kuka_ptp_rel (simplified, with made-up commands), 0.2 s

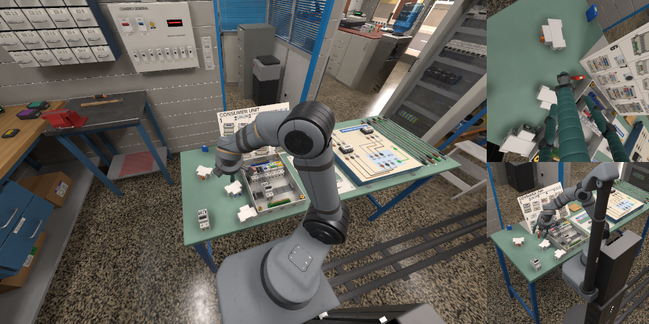R joints 62 -103 20 115 -48 37 -28, 509 57 134, 45 -5 -89, 89 2 45, 77. Torso joints 760. Base. Camera 14 143 734, 65 -21 -73, -30 -95 0

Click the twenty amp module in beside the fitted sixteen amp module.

PTP_REL {A1 -8.40, A2 -2.00, A3 7.86, A4 -6.89, A5 -14.08, A6 13.75, A7 5.31}
